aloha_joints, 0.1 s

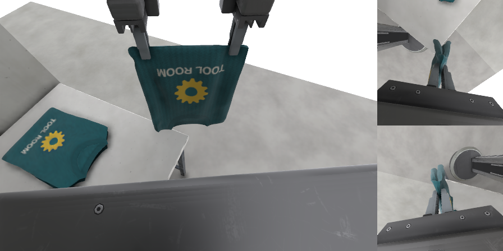R joints 138 19 -108 113 -71 41 -86, 433 -132 1213, 0 0 -100, -100 1 0, 8. L joints 136 11 -104 107 -71 41 97, 434 68 1213, 0 0 -100, 100 -1 0, 8. Torso joints 766. Base. Camera 115 -6 1442, 47 -3 -88, -7 -100 0
[2.370, 0.190, -1.819, 1.869, -1.241, 0.722, 1.691, 0.07, 2.410, 0.340, -1.879, 1.978, -1.237, 0.715, -1.497, 0.07, 0.766, 0.000, 0.000, 0.000]

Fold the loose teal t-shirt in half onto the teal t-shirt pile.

[2.372, 0.193, -1.816, 1.873, -1.241, 0.723, 1.693, 0.07, 2.411, 0.339, -1.877, 1.981, -1.236, 0.716, -1.493, 0.08, 0.766, 0.000, 0.000, 0.116]
